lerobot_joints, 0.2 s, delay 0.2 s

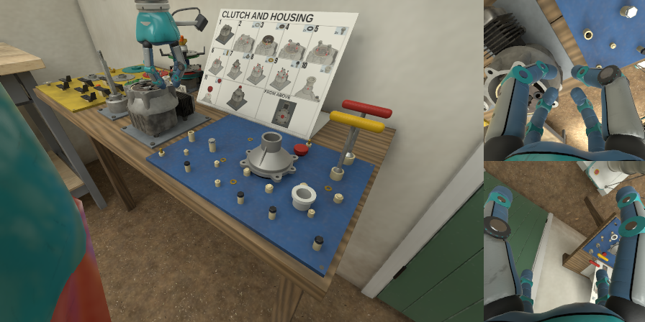R joints 121 70 -78 96 127 -109 -32, 383 -249 1301, 0 0 -100, 0 100 0, 126, tips 0 -73 123, 72 0 123, 0 72 123, -72 0 123. L joints 51 103 -70 110 -83 65 -47, 343 529 946, 0 1 -100, 41 -91 -1, 26, tips 0 20 123, 20 0 123, 0 -20 124, -20 0 123. Torso joints 483. Base. Head 47 37. Camera 135 64 1090, 54 58 -61, 73 -68 0
{"right_j1.pos": 121.1, "right_j2.pos": 70.2, "right_j3.pos": -77.5, "right_j4.pos": 95.9, "right_j5.pos": 126.5, "right_j6.pos": -109.0, "right_j7.pos": -32.3, "right_grip.pos": 100, "right_thumb_x.pos": 0.0, "right_thumb_y.pos": -72.6, "right_thumb_z.pos": 123.2, "right_index_x.pos": 72.4, "right_index_y.pos": 0.0, "right_index_z.pos": 123.3, "right_middle_x.pos": 0.0, "right_middle_y.pos": 72.4, "right_middle_z.pos": 123.3, "right_ring_x.pos": -72.4, "right_ring_y.pos": 0.0, "right_ring_z.pos": 123.3, "left_j1.pos": 50.6, "left_j2.pos": 103.4, "left_j3.pos": -70.3, "left_j4.pos": 109.6, "left_j5.pos": -83.2, "left_j6.pos": 65.3, "left_j7.pos": -47.0, "left_grip.pos": 21, "left_thumb_x.pos": 0.0, "left_thumb_y.pos": 19.6, "left_thumb_z.pos": 123.3, "left_index_x.pos": 19.9, "left_index_y.pos": 0.0, "left_index_z.pos": 123.3, "left_middle_x.pos": 0.0, "left_middle_y.pos": -20.0, "left_middle_z.pos": 123.7, "left_ring_x.pos": -19.9, "left_ring_y.pos": 0.0, "left_ring_z.pos": 123.1, "t1.pos": 483.4, "forward.pos": 0.0, "left.pos": 0.0, "turn_left.pos": 0.0, "pan.pos": 47.2, "tilt.pos": 37.4}

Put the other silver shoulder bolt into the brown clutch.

{"right_j1.pos": 121.2, "right_j2.pos": 70.2, "right_j3.pos": -77.5, "right_j4.pos": 95.8, "right_j5.pos": 126.5, "right_j6.pos": -109.0, "right_j7.pos": -32.3, "right_grip.pos": 100, "right_thumb_x.pos": 0.0, "right_thumb_y.pos": -72.5, "right_thumb_z.pos": 123.2, "right_index_x.pos": 72.3, "right_index_y.pos": 0.0, "right_index_z.pos": 123.3, "right_middle_x.pos": 0.0, "right_middle_y.pos": 72.3, "right_middle_z.pos": 123.3, "right_ring_x.pos": -72.3, "right_ring_y.pos": 0.0, "right_ring_z.pos": 123.3, "left_j1.pos": 56.3, "left_j2.pos": 98.5, "left_j3.pos": -73.7, "left_j4.pos": 115.7, "left_j5.pos": -88.3, "left_j6.pos": 66.8, "left_j7.pos": 6.6, "left_grip.pos": 21, "left_thumb_x.pos": 0.0, "left_thumb_y.pos": 19.7, "left_thumb_z.pos": 123.3, "left_index_x.pos": 20.4, "left_index_y.pos": 0.0, "left_index_z.pos": 123.3, "left_middle_x.pos": 0.0, "left_middle_y.pos": -20.2, "left_middle_z.pos": 123.7, "left_ring_x.pos": -20.0, "left_ring_y.pos": 0.0, "left_ring_z.pos": 123.0, "t1.pos": 482.7, "forward.pos": -0.3, "left.pos": 0.0, "turn_left.pos": 0.0, "pan.pos": 47.1, "tilt.pos": 37.4}
